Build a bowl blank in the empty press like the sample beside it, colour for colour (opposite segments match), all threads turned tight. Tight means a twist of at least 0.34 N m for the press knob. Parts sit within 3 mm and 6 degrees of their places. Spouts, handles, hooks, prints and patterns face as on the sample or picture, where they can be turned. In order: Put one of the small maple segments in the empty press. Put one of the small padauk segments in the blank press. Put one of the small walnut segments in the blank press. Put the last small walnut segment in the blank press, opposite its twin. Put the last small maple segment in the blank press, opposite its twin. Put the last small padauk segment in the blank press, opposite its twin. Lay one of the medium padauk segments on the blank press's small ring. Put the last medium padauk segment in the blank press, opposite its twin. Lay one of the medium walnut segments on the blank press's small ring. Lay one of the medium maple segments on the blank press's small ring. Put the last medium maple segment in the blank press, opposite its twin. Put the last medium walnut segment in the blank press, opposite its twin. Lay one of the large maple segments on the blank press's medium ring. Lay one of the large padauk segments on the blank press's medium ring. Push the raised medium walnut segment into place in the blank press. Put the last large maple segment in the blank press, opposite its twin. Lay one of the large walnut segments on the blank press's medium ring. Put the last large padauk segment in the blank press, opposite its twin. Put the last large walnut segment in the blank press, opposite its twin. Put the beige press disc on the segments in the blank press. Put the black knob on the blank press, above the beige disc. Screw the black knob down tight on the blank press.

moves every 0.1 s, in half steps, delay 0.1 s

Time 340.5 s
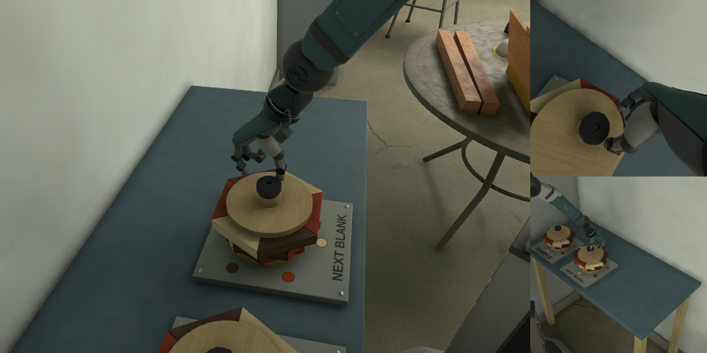C542 R499620388517598494413518547037t507513623i515586626m506543574e567498351

R506494457541440510500t508497501
R505494456542442508500t505503501i500496500
R505496465535454505500
R502498478524470503500t501501500i500501500
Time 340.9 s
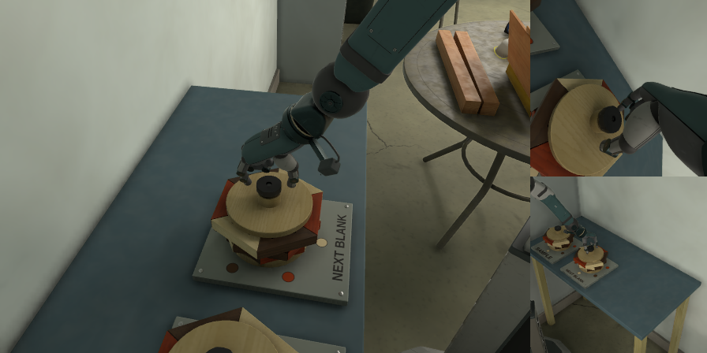C542 R501619381507596526401504512041t514508624i515586626m506543574e570494345

R500500488512484503500t501504500i500496500m500500499
Rt500501500i500498500m499500500
R501500498500500500500t500503500i500496500m500500499
Rt500499500i500500499m500501500
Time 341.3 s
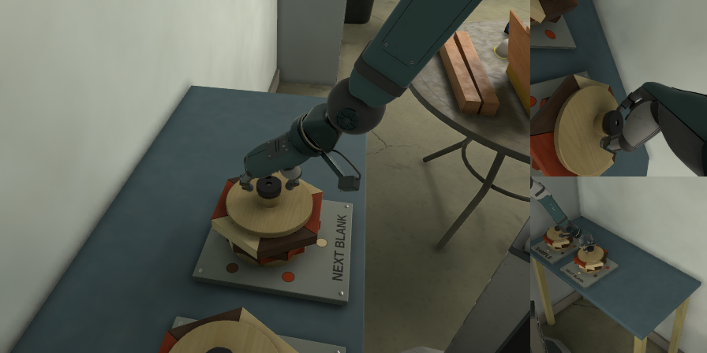C542 R501619379500592538400501497035t515512625i515582626m506543574e571493344

Rt500503500i500496500
Rt500504500i500495500m500500501
hold
Rt500504500i500495500
R500500500t500504500i500501500
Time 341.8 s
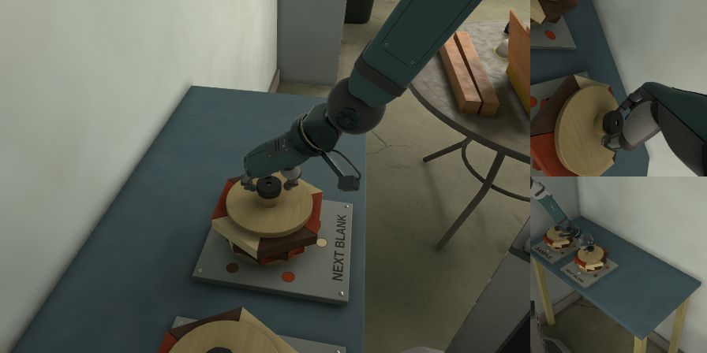C542 R501619379500593538400502498031t515515625i515577625m506544574e571493344

Rt500504500i500501500
Rt500504500
R499498502493508500500t501513498i501485498m500500498
R498498503486518500500t503528492i504470492m500500497
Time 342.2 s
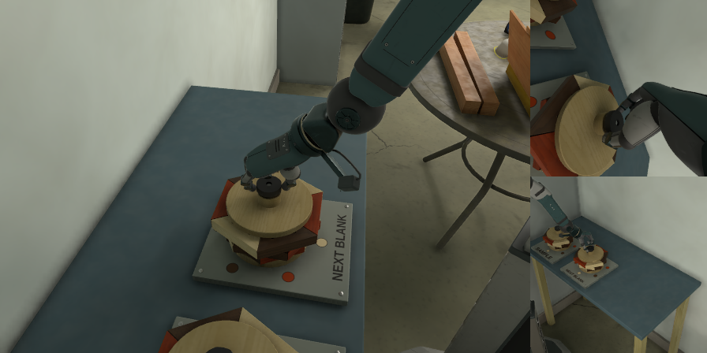C542 R502619379501593537400502498026t515519625i515577625m506544575e571493344

R497498505476530501500t505541484i506459484m500500497
R498498506470538502500m500500497
R500498507468544506500t505542483i506459483m500500497
R500498507469546508500m500500497
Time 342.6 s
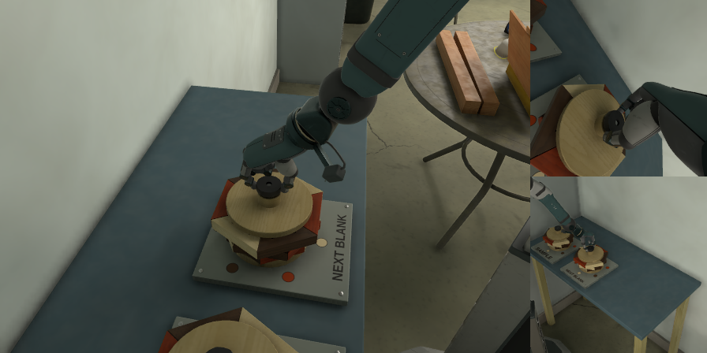C542 R501619379506598519402502520023t515521624i514574625m506544571e571493344

R500498507476538508500m500500497
R501498506483528508500
R502500504490516505500i507459484m500500497
R502500504496508502500
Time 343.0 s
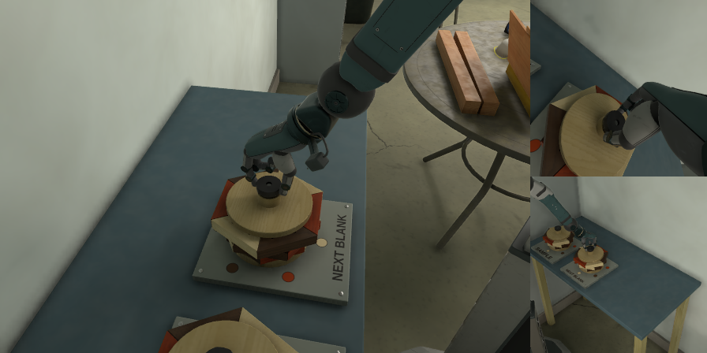C542 R501619379503600502410502544023t514521625i514574625m506544567e571493345

Rm500500497
hold
hold
R499500502494508501500i505459483m500501499
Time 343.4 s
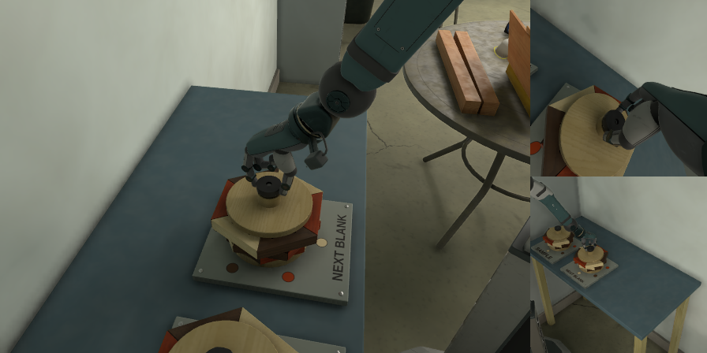C542 R501619379502600501411502545023t515522624i516575625m506544564e571493346

R501500503488518507500
R502500504483532513500
R504500505478542517500
R506500506474546522500
